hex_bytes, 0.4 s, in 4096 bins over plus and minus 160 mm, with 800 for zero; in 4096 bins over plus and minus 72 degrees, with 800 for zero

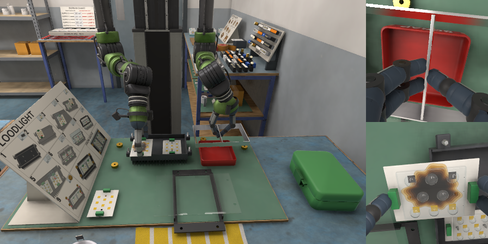R -140 480 670, 0 100 2, -5 -2 100, 91, tips 0 -47 145, 12 61 146, -12 61 146. L 147 485 762, -10 100 0, 99 10 5, 0, tips 0 7 144, 12 -7 146, -12 -7 146. Base. Camera 1347, 1 50 87, 100 -1 0

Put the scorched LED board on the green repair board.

88C4D3A348008008006518008008008008008008008008007FB801803800800800FF8800800800800800800800800800800800800
